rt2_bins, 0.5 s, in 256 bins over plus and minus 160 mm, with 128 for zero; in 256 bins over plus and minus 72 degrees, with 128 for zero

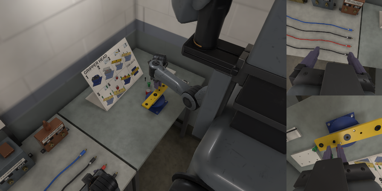R 526 -473 125, -1 0 -100, 15 99 0, 21. L 399 237 255, 57 0 -82, 0 -100 0, 94. Base. Camera 57 343 1116, 38 -53 -76, -81 -58 0

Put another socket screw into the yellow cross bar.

0 134 125 129 128 128 217 199 128 128 128 128 128 128 0 128 128 128
